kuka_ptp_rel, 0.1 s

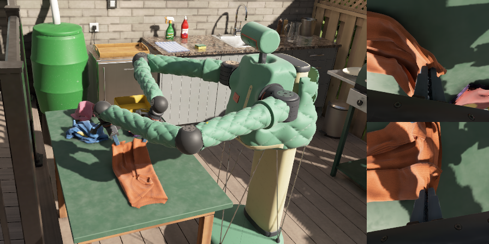R joints 90 43 -99 128 -116 86 86, 647 -111 904, 34 -8 -94, 1 -100 8, 4. L joints 86 14 -91 79 -74 91 -116, 789 -120 906, -34 -8 -94, 0 -100 9, 3. Torso joints 624. Base. Camera 1232 1521 1856, -40 -81 -44, -91 41 7

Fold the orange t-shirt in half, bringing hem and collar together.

R: PTP_REL {A1 1.13, A2 -1.62, A3 -0.06, A4 -0.48, A5 1.23, A6 0.93, A7 0.73}
R: GRIP(0.6)
L: PTP_REL {A1 0.31, A2 1.20, A3 0.49, A4 0.80, A5 0.47, A6 0.22, A7 -0.35}
L: GRIP(1.5)
SET_torso({t1 0.9})
